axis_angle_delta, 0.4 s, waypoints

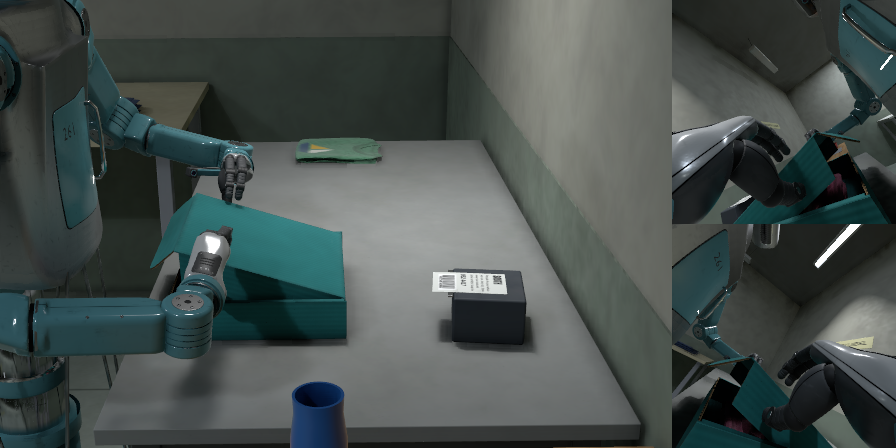R 362 -161 125, -2 85 -53, 25 52 82, 45, tips 15 17 124, 21 77 125, 4 77 126. L 361 139 124, -2 -85 -53, -25 52 -82, 44, tips 15 -18 124, 21 -77 125, 4 -76 125. Base. Camera 533 -1470 681, 1 94 -35, 100 -2 -1

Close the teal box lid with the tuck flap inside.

right position: -0.3 -0.5 0.2; rotation: 0.25 0.64 -0.72 2.4; gripper: 4.4; thumb: 0.0 0.1 0.0; index: 0.0 -0.1 0.0; middle: 0.0 0.0 0.0
left position: 0.5 0.3 0.5; rotation: 0.93 -0.37 -0.01 1.7; gripper: 4.5; thumb: 0.0 0.0 0.0; index: 0.0 0.0 0.0; middle: 0.0 0.0 0.0
base: 0.0 0.0 0.0
